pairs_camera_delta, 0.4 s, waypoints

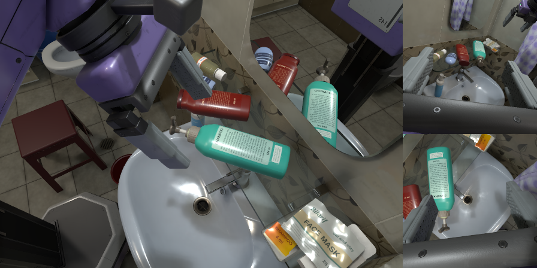R -17 -15 297, 49 57 66, -26 82 -51, 94. L -376 -358 481, 93 36 -13, -36 73 -59, 94. Camera 1635, 1 -54 -84

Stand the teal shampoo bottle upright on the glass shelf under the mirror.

R: position x=+87 y=-22 z=+121 rotation rx=-3.4 ry=+9.5 rz=+0.2 | L: position x=+0 y=+0 z=+0 rotation rx=+0.0 ry=+0.0 rz=+0.0
